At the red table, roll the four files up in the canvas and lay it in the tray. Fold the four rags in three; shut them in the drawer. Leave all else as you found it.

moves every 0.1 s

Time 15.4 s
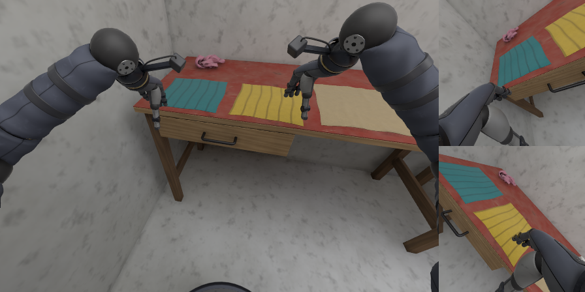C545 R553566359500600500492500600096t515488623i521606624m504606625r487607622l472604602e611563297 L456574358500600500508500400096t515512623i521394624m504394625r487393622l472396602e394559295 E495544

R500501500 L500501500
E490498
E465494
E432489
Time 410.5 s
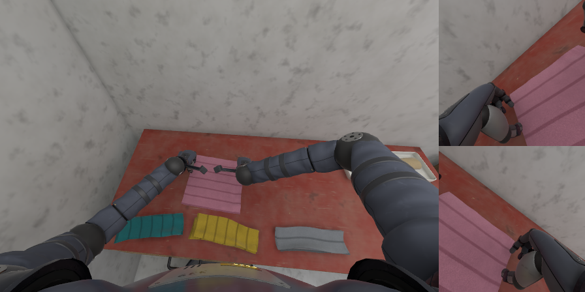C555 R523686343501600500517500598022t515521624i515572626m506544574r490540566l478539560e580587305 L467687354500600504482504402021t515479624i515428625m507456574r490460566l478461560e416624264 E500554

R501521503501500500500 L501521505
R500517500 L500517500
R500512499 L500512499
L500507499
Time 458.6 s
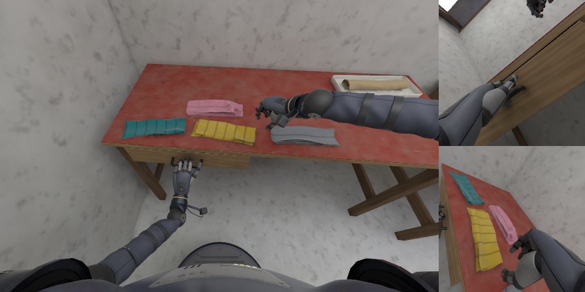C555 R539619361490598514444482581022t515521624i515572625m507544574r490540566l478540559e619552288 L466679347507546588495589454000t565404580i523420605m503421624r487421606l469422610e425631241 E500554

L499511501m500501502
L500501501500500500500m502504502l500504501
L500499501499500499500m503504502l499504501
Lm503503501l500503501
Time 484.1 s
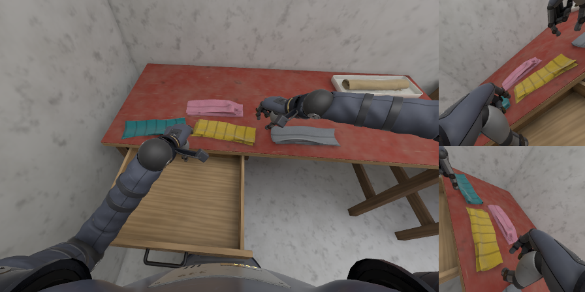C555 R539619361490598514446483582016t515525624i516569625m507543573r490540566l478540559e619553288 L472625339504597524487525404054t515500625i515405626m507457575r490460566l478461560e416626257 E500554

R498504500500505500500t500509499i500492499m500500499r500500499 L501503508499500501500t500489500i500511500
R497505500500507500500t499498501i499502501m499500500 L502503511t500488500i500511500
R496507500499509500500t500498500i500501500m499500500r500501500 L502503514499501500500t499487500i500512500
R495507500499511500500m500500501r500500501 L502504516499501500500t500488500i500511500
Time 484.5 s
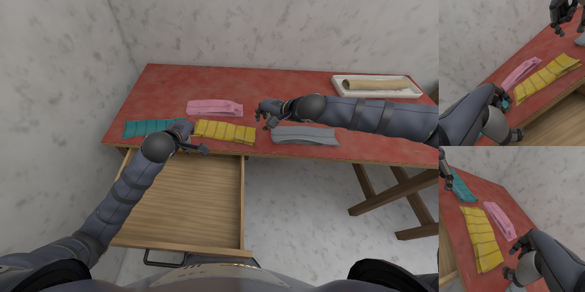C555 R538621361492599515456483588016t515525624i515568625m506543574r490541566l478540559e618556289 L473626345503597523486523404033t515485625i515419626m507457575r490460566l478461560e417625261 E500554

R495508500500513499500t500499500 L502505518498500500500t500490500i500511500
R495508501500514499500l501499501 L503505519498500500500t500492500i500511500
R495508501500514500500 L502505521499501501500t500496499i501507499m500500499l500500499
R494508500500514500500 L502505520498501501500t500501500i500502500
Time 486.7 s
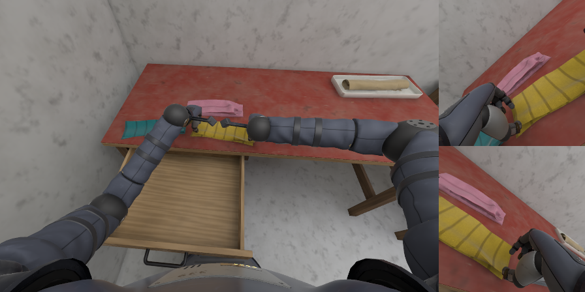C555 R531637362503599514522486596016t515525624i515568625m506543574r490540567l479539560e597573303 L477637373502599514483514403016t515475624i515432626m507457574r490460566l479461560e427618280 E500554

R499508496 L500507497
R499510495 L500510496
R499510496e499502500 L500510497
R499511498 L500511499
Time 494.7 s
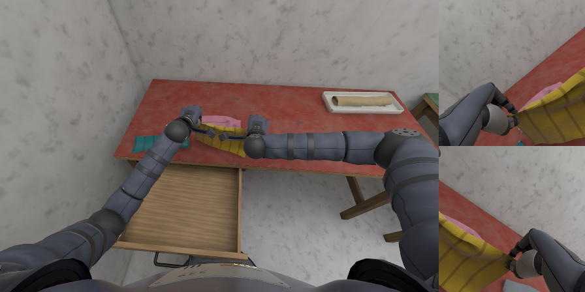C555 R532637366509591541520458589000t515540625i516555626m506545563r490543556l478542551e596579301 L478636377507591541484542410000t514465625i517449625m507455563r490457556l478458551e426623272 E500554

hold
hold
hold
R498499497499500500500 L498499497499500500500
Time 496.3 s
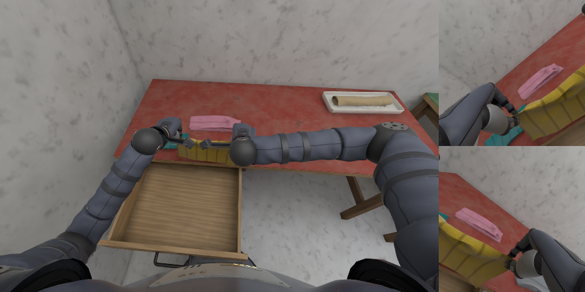C555 R514632346503597525513475596000t515540625i516555626m506545563r490543556l478542551e590578305 L460632353503597525488525404000t514465625i517450625m507455563r490457556l478458551e410623259 E500554

R484503481498499500500 L484503478498499500500
R484503481498499500500 L484503478498499500500
R483503480498498500500 L483503478
R483504480e485506503 L483505478499499501500
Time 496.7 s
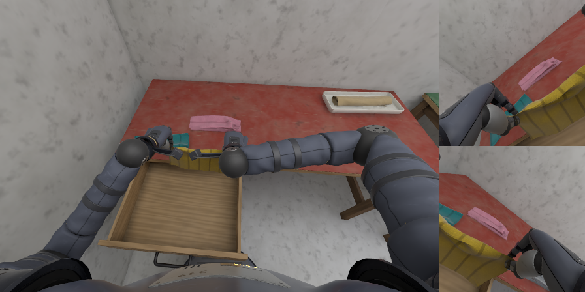C555 R507633337502597522511478597000t515540625i516555626m506545563r490543556l478542551e584582306 L453633343503597523489523403000t514465625i517450625m507455563r490457556l478458551e403622249 E500554

R484506481499499500500e484506503 L484506479498498500500
R485510481499499500500e485509501 L485510480
R486514482498499501500e485512499 L485514480
R487516484 L486516482499500501500
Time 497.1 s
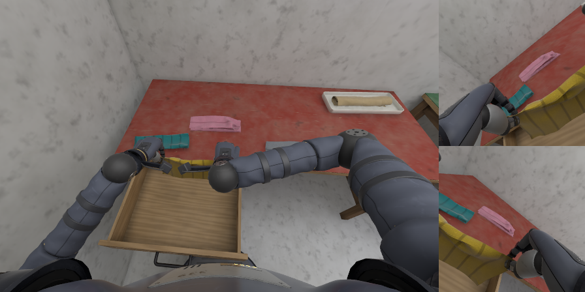C555 R500637329502598520509480597000t515540625i516555626m506545563r490543556l478542551e577586307 L446637334503598521491521403000t514465625i517450625m507455563r490457556l478458551e397619238 E500554

R488519484 L488519483498500501500
R488521485 L488521485
R489522485499500500500 L489522486
R489522485 L489522486499499500500
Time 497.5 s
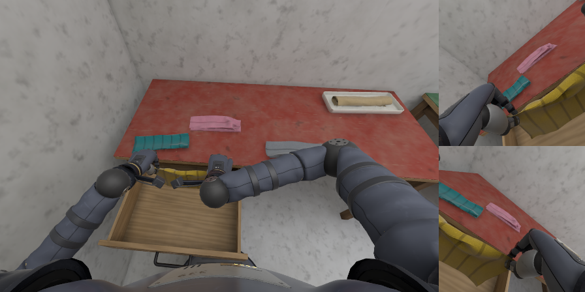C555 R495645322502598519509481598000t515540625i516555626m506545563r490543556l478542551e571593305 L441645327502598520491520402000t514465625i517450625m507455563r490457556l478458551e393616227 E500554

R489522486e486512495 L489522485
R490522486499500500500e486511495 L489522485499500500500
R489522486e487512494 L490522486
R490520487 L490521487
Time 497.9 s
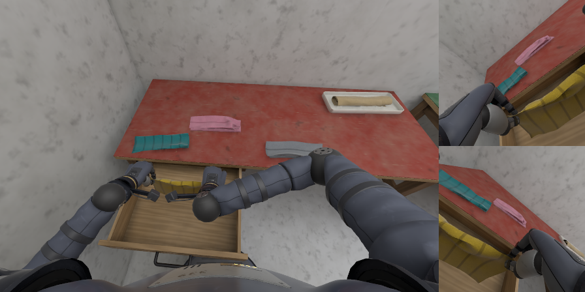C555 R490655316502598518509482598000t515540625i516555626m506545563r490543556l478542551e564599302 L436655321502598518491518402000t514465625i517450625m507455563r490457556l478458551e391613219 E500554

R491518488 L491519488499500500500
R494514491499500500500 L493514491
R496510494 L496510494
R498505497
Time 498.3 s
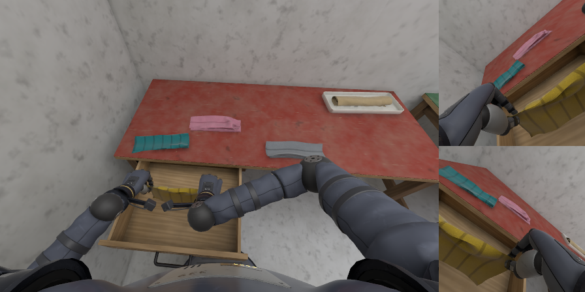C555 R487661312502598517509483598000t515540625i516555626m506545563r490543556l478542551e561603299 L433661316502598517491517402000t514465625i517450625m507455563r490457556l478458551e391611214 E500554

hold
L500501500
hold
hold
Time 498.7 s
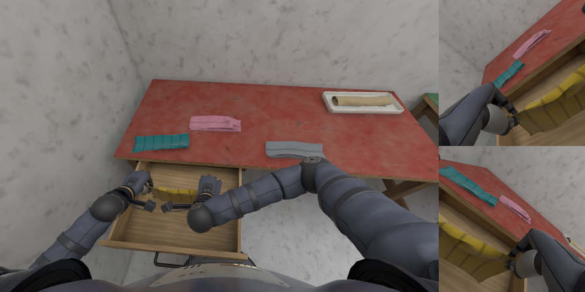C555 R487661311502599517509483598000t515540625i516555626m506545563r490543556l478542551e561603299 L433661316502598517491517402000t514465625i517450625m507455563r490457556l478458551e391611213 E500554

hold
hold
hold
R500501500
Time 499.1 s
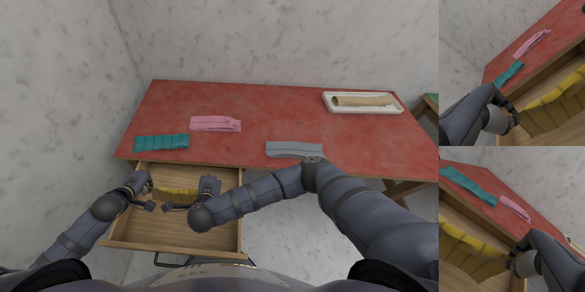C555 R487661311502599517509483598000t515540625i516555626m506545563r490543556l478542551e561603299 L433661316502598517491517402000t514465625i517450625m507455563r490457556l478458551e391611213 E500554

hold
hold
hold
R500505500 L500505500
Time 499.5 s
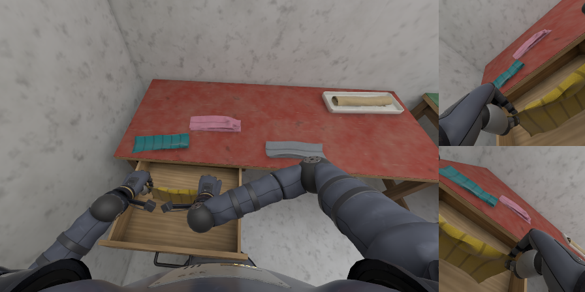C555 R487661311502598517509483598000t515540625i516555626m506545563r490543556l478542551e561603299 L433661316502598517491517402000t514465625i517450625m507455563r490457556l478458551e391611213 E500554

R500510500 L500510500
R500514500 L501514500
R500516501 L501515501
R501517503e499502498 L500516503
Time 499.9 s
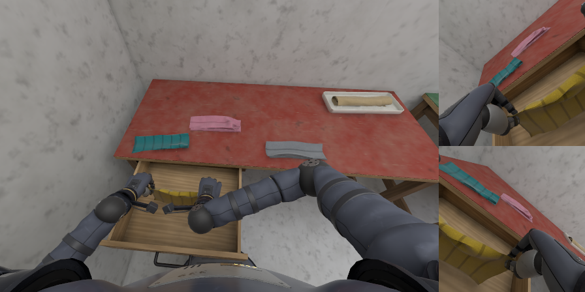C555 R487666312502599517509483598000t515540625i516555626m506545563r490543556l478542551e560605298 L433667316502599517491517402000t514465625i517450625m507455563r490457556l478458551e393613213 E500554

R501516505e499501500 L500516506
R501514509 L501515509
R501514511 L501513511
R501513512 L501512512
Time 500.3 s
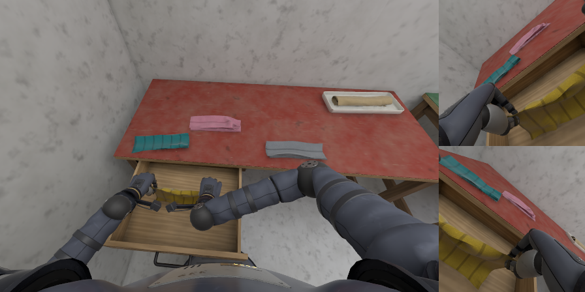C555 R487672315502599517509483598000t515540625i516555626m506545563r490543556l478542551e560605297 L433672320502598517491517402000t514465625i517450625m507455563r490457556l478458551e395616216 E500554

R502512512 L501513511
R501512512 L501513511
R501512511 L501512512
R500512511 L500512512501500500500
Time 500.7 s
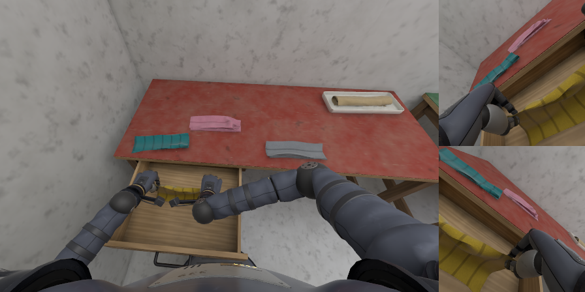C555 R488677320502599517509483598000t515540625i516555626m506545563r490543556l478542551e560606297 L433678325502598517491517402000t514465625i517450625m507455563r490457556l478458551e398619221 E500554

R500512512501500500500e496499501 L500511512
R500512513 L500511512
R499511513501500500500 L500512512501500500500
R499511512 L500512512
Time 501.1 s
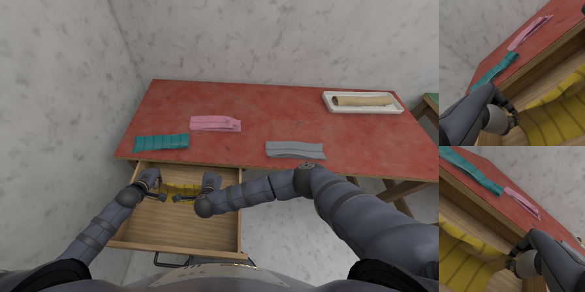C555 R488682326502598518509482598000t515540625i516555626m506545563r490543556l478542551e558606297 L433683331502598519491519402000t514465625i517450625m507455563r490457556l478458551e400621226 E500554

R500512512501500500500 L500511512
R500512512 L499511513501500500500
R500512512501499500500 L499512512
R500511512 L500512512501500500500
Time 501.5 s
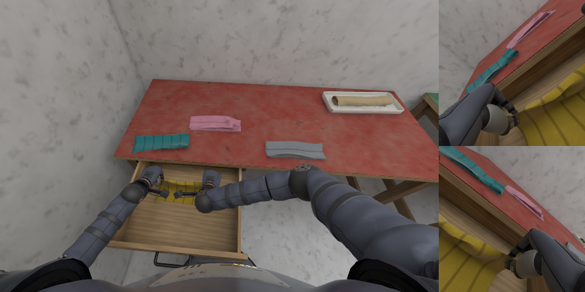C555 R487687331502598519509481598000t515540625i516555626m506545563r490543556l478542551e556607296 L433687336502598519491520402000t514465625i517450625m507455563r490457556l478458551e403623231 E500554

R500511511501500500500 L500511512
R500510510 L500509510
R500508508e494499500 L500507507501500500500
R500504504 L500505504
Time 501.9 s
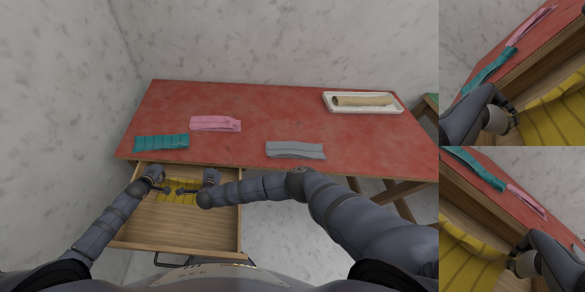C555 R487691336502598520509480598000t515540625i516555626m506545563r490543556l478542551e554608295 L433691341502598521491521403000t514465625i517450625m507455563r490457556l478458551e405624235 E500554

hold
hold
hold
hold
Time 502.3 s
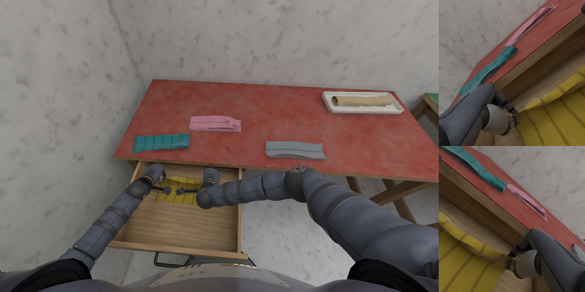C555 R487692336502598520509480598000t515540625i516555626m506545563r490543556l478542551e553608295 L433692341502598521491521403000t514465625i517450625m507455563r490457556l478458551e405624235 E500554

hold
hold
R499501496501500500500 L499501497
R497502492502500500500 L498502493501500500500
R496503488502500500500 L496502491502500500500
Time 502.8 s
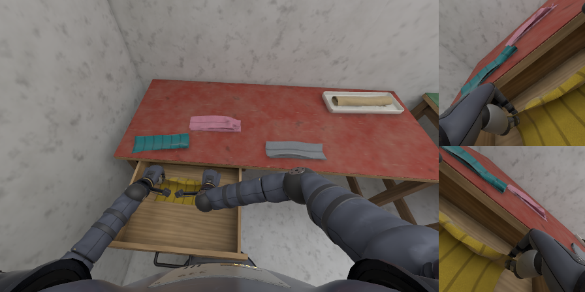C555 R486692334502598522509478597000t515540625i516555626m506545563r490543556l478542551e553608294 L432692339502598522491522403000t514465625i517450625m507455563r490457556l478458551e405624234 E500554

R496503487502500500500 L496503490502500500500
R496505486503500500500 L496505489503500500500
R496506487504500500500 L497506489504500499500
R497507487504500499500 L497507489504499499500
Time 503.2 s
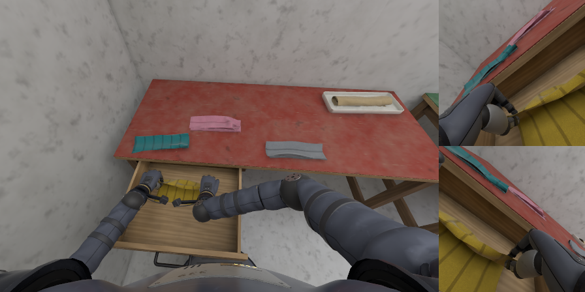C555 R485694328502596527509473596000t515540625i516555626m506545563r490543556l478542551e551611291 L431694335503596527491527404000t514465625i517450625m507455563r490457556l478458551e406624228 E500554

R497508487505500499500 L497508488505500500500
R497509487505500500500 L497509487505500500500
R497509488505500500500e496513484 L497510487505500499500
R498509488505500500500e497515480 L498510488505500499500
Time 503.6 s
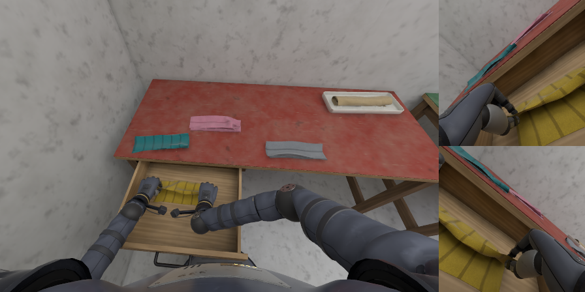C555 R484697323503594534509466594000t515540625i516555626m506545563r490543556l478542551e548616286 L429697330503594534492534406000t514465625i517450625m507455563r490457556l478458551e410625221 E500554

R498510488504500500500e497515479 L498510489504500500500
R498510489504500500500e496514479 L499510489504500500500
R498510489504500499500e496513480 L498510489504500500500
R498509490503500499500e496510483 L499509490503500500500
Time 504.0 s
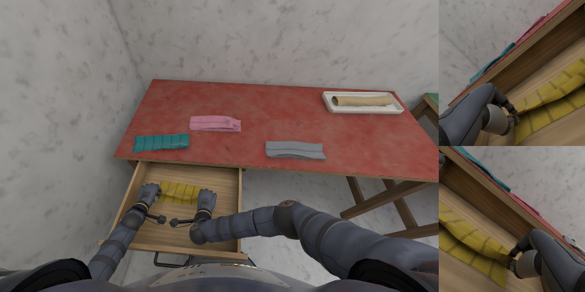C555 R483701318504592539508461592000t515540625i516555626m506545563r490543556l478542551e547622277 L429701325504592539491539409000t514465625i517450625m507455563r490457556l478458551e415626217 E500554

R499508492502500500500e497507487 L499507492502499500500
R500505496 L499505495
hold
R500501500
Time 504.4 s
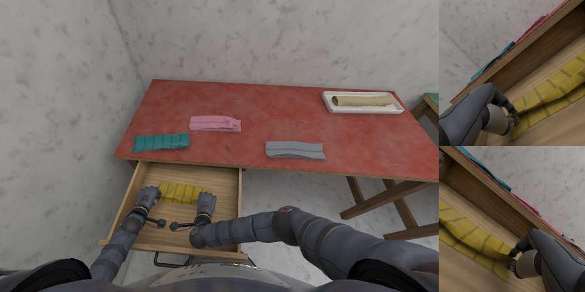C555 R482702317504591540509460591000t515540625i516555626m506545563r490543556l478542551e546624273 L428702323503591540492540409000t514465625i517450625m507455563r490457556l478458551e417627215 E500554

hold
hold
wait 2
L501500502
hold
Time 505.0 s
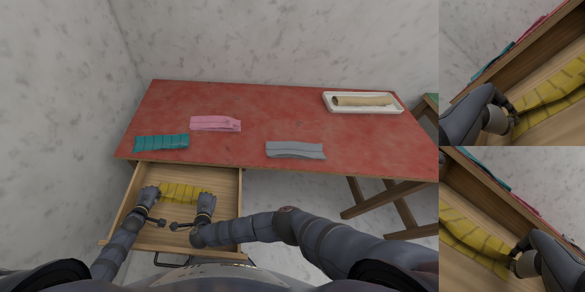C555 R482702317503592540509460591000t515540625i516555626m506545563r490543556l478542551e546623273 L428702324503591540492540409000t514465625i517450625m507455563r490457556l478458551e417627215 E500554

hold
hold
R500501499 L500502497
R500502497e501503494 L499502495
R500502496e502504491 L499501495
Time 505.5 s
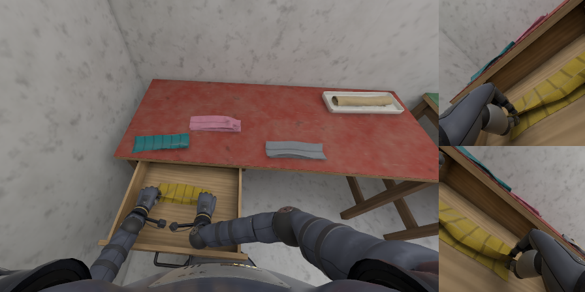C555 R482702316503592540509460591000t515540625i516555626m506545563r490543556l478542551e546624272 L428703323503592540492540409000t514465625i517450625m507455563r490457556l478458551e417627214 E500554

R500501497e502503493 L500501495
Re501502496
hold
hold
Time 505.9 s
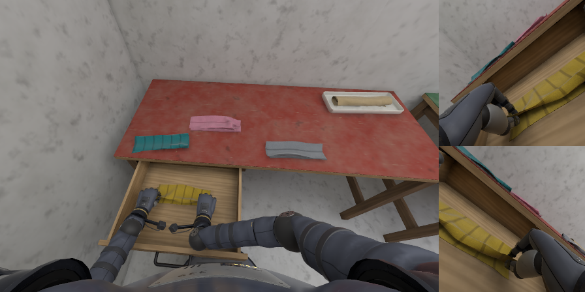C555 R482702316504592540509460591000t515540625i516555626m506545563r490543556l478542551e547625270 L428703322503591540492540409000t514465625i517450625m507455563r490457556l478458551e417626214 E500554

R500501499t503524490i505473488m500500501r500500501l500500501 L500500499t503474490i504523489m500500501r500500501l500500501
R500500498t501511495i502486494m500499505r500499502l501499503e502503495 L500500498t502486495i502509495m500501505r500501502l501501503
R500500498t500496499i499503499m500499509r500499505l501498507e503504493 L499500497t501500499i499492500m500500506r500501505l501502507
R500500498t500491500i499508499m500501508r500498505l500498505e502503494 L499500497t501505499i498487500m500502508r500502505l500502505
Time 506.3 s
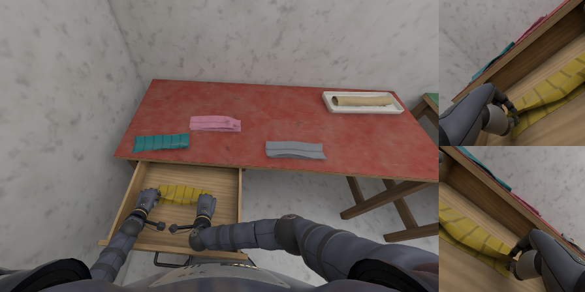C555 R482702315504592540509460591000t515538624i516555626m507544569r490542560l479540555e547626269 L428702321503591540492540409000t514465624i517444625m507456568r490458560l479460555e417626213 E500554

R500500497t500490501i499510499m500500503l500499503e502502494 L500500498t501506500i498488500m499500507l500501503
R500500497i499508500m500500502r500500502l500500502e502503494 L500500498t500506500m500500502r500500502l500500502
R500500498t500497500i499503500r500500502e502503493 L500500498t500502500i499498500m500500502r500500502
R499500498m500500502e501503494 L500500498i500501500m500500501r500500502
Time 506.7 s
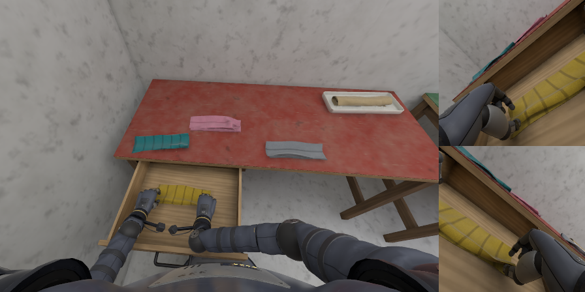C555 R482702314504592540509460591009t515530625i515564625m507544572r490541563l478540558e548627266 L428702320503591540492540409009t515470624i515436625m507457573r490459563l478461558e417626212 E500554

Rt500501500i500499500r500500502l500500501 Lr500500502l501500502
R500501499m500500502r500500502 L500501499r500500502
hold
Rr500499501l501500501 L500501500r500501501
Rt500496500i500504500r500499501 Lt500505501i500495500r500501501
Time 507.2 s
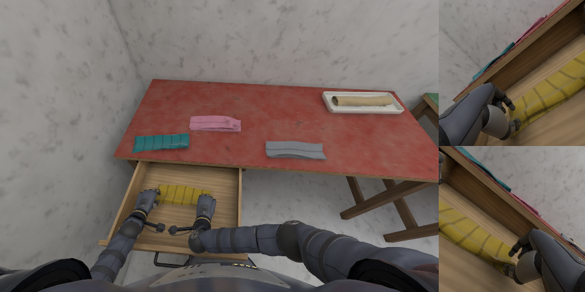C555 R482701314503591540509460591008t515531625i515563625m507544574r490541565l479539559e548627265 L428702320503591540492540409009t515470624i515436625m506456574r490459565l479461560e417626211 E500554

R500498498t500494500i500506500 L500498498
R500495496499500500500 L500495496499501500500t500504500
R500492493498500500500 L499492493
R500488492498500500500 L499488492498500500500
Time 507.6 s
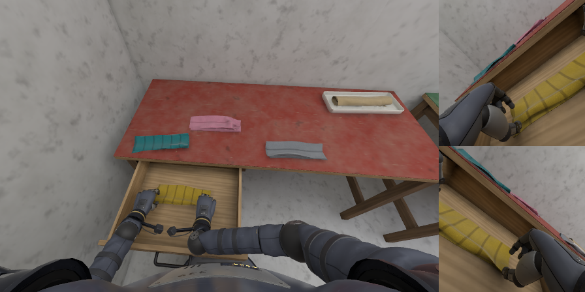C555 R482698311503592538509461592017t515525625i515569625m507544575r490540566l479539560e550628265 L428699317504592539492539408016t515475624i515432625m506456574r490460566l479461560e415624209 E500554

R499482493497500500500 L499483493496500500500
R500478496496500501500 L500478497495500500500
R500476501495500501500 L500476500495500500500
R500475504494500500500e511495511 L501474503495500501500
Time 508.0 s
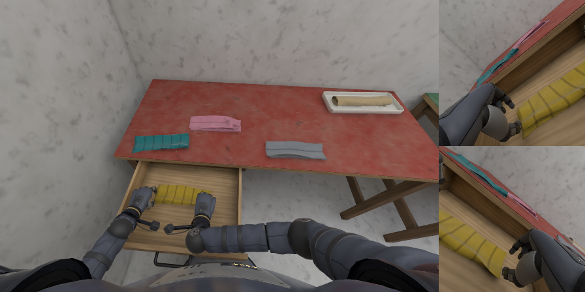C555 R482688310502595532509468594017t515525625i515569625m507544575r490540566l479539560e556627267 L428689316503595533492533406016t515475624i515432625m506456574r490460566l479461560e408620207 E500554

R501474505494500500500e509494512 L501474504494500501500e477489506
R502475505495500500500e510495510 L502475505495500500500e477490509
R506477508496500500500e511495509 L505477507496500500500
R510479510e514494510 L509479509497500500500
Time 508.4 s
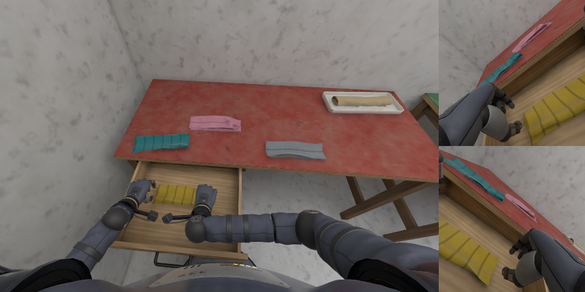C555 R484677313502597525509474596017t515525625i515569625m507544575r490540566l479539560e560625271 L429678318502597526492526404016t515475624i515432625m506456574r490460566l479461560e399616210 E500554

R514481512499500500500 L512480511498500500500
R515482512498500501500 L513482512
R515483512 L512482513499500500500
R515483512499500500500 L513482512
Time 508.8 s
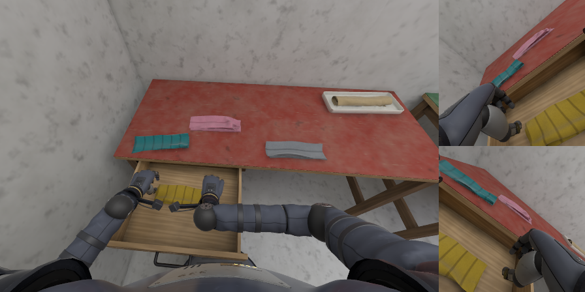C555 R490669318501597523509477597017t515525625i515569625m507544575r490540566l479539560e567622275 L435669324502597524492524403016t515475624i515432625m506456574r490460566l479461560e398618215 E500554

R515483512 L513482512499500500500
R515482513499500500500 L513483512499500500500
R515483513e514490510 L513483512499500500500
R514484511499500500500 L512484511498500500500
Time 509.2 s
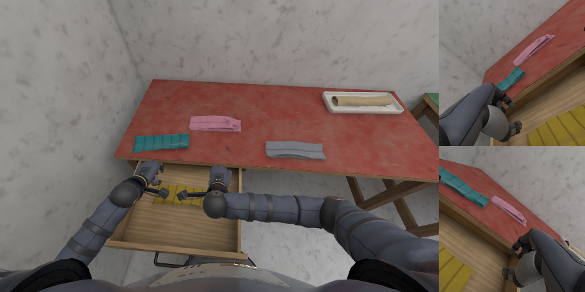C555 R497661323502597522509478597017t515525625i515569625m507544575r490540566l479539560e574619278 L440661329502597522492522403016t515475624i515432625m506456574r490460566l479461560e400620222 E500554

R512486510 L510486510
R510489508499501500500 L508489508
R507492506 L506492505
R505495504 L505494504
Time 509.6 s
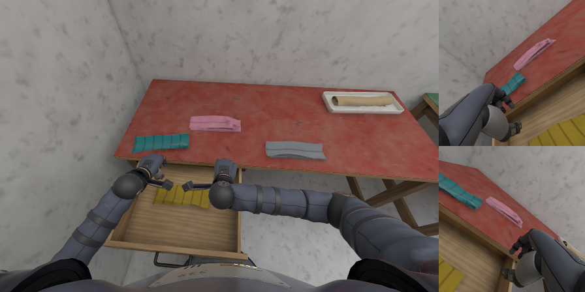C555 R501656327502598521509479597017t515525625i515569625m507544575r490540566l479539560e578616280 L444656332502598521492521403016t515475624i515432625m506456574r490460566l479461560e402622227 E500554

R503498502
hold
hold
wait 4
L499501499
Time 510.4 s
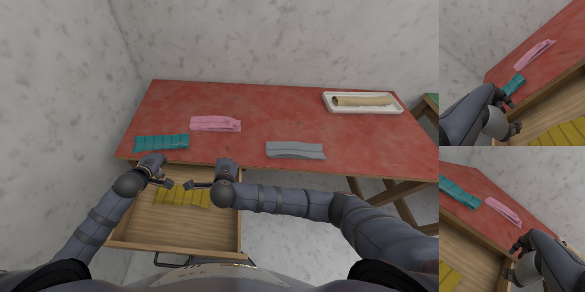C555 R501656327502598521509479597017t515525625i515569625m507544575r490540566l479539560e579616281 L444656332502598521492521403016t515475624i515432625m506456574r490460566l479461560e402622228 E500554

hold
L500501500
hold
L501501501
R501500504 L501500504
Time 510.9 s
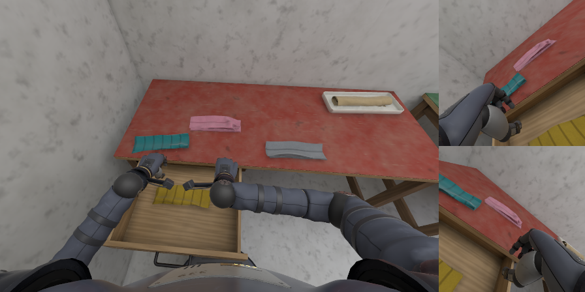C555 R501656327502598521509479597017t515525625i515569625m507544575r490540566l479539560e579616281 L444656332502598521492521403016t515475624i515432625m506456574r490460566l479461560e402622228 E500554

R502500509499499500500 L502500508499500500500
R504499515 L504499514
R506498521 L506498520
R508497528e505490512 L508497527499500501500
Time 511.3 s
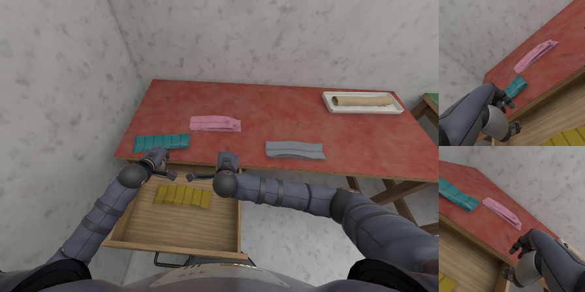C555 R503655334501598520509480598017t515525625i515569625m507544575r490540566l479539560e580614283 L446655339502598520492520402016t515475624i515432625m506456574r490460566l479461560e404624234 E500554

R509497533499500500500e505487514 L510496532
R511496539e504487513 L511495537499500500500
R511495542499499500500e503487513 L512495540
R511495542499499500500e502486514 L512495541499499500500
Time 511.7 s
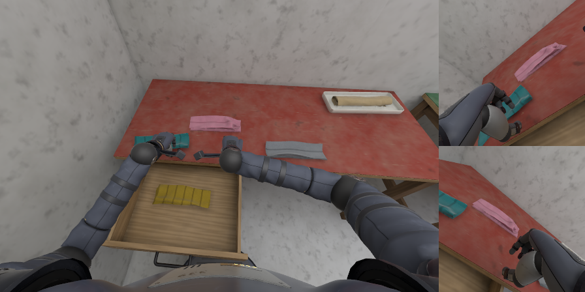C555 R508652352502598518508482598017t515525625i515569625m507544575r490540566l479539560e581608289 L451653356502598518492518402016t515475624i515432625m506456574r490460566l479461560e410625251 E500554

R511495542 L512495541
R512495542499499500500 L512494541
R511494543 L512494541499499500500
R511494543499500501500 L512495541
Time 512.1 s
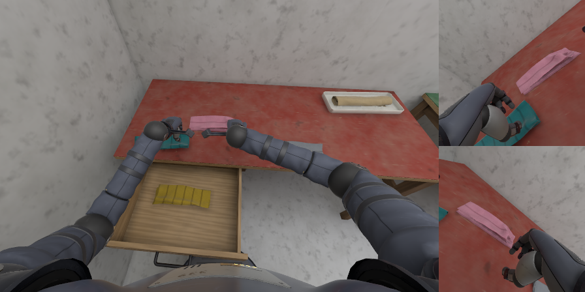C555 R512650370501599517507483598017t515525625i515569625m507544575r490540566l479539560e580603295 L456650374501599516493516402016t515475624i515432625m506456574r490460566l479461560e419623269 E500554

R512495542499500501500e493485515 L512495541
R512495542e492484516 L512495541500500500500
R511495542500499500500e488485515 L512494540499499500500e514477538
R510495538499499500500 L511495537499499500500e510474536
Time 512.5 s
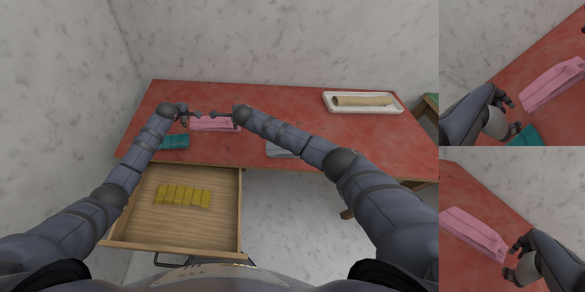C555 R518647389501599515506485599017t515525625i515569625m507544575r490540566l479539560e576596301 L461648392501599515494515401016t515475624i515432625m506456574r490460566l479461560e427615285 E500554

R509495534 L509495533e513475531
R508497529500500500500 L507497527
R506497523500500500500 L506497522500500500500
R504498516 L505498515
